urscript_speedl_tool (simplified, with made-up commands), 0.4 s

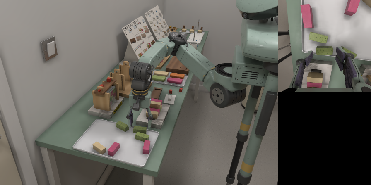R 4 637 866, 0 100 0, -98 0 21, 69. Base. Camera 694, 0 49 87, 100 0 0

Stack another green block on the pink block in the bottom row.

speedl(in_tool([0.000, 0.000, 0.033, 0.00, 0.00, 0.00]), a=5)
rq_move(109)
set_base([0.000, 0.000, 0.000])
